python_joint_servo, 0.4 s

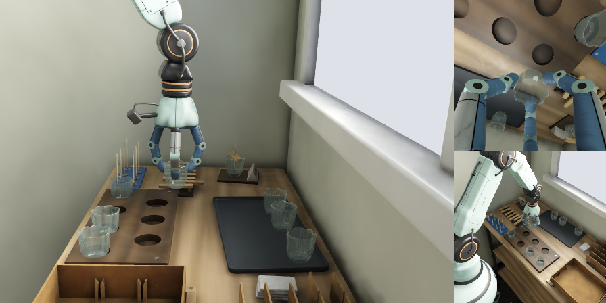R joints -10 29 113 -2 31 -78, 433 82 101, 0 1 -100, 0 100 1, 42, tips 0 -28 146, 26 14 146, -26 15 146. Torso joints 282. Base. Camera 475 -847 390, 6 96 -26, 100 -5 4
arm.servo_j([-0.177, 0.502, 1.967, -0.036, 0.540, -1.364])
arm.gripper.move(0.042)
arm.move_thumb(0.000, -0.028, 0.146)
arm.move_index(0.026, 0.014, 0.146)
arm.move_middle(-0.026, 0.015, 0.146)
torso.move(0.282)
base.move(0.000, 0.000, 0.000)

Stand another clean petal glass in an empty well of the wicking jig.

arm.servo_j([-0.150, 0.410, 2.277, -0.048, 0.329, -1.376])
arm.gripper.move(0.027)
arm.move_thumb(0.000, -0.018, 0.143)
arm.move_index(0.013, 0.007, 0.141)
arm.move_middle(-0.013, 0.008, 0.141)
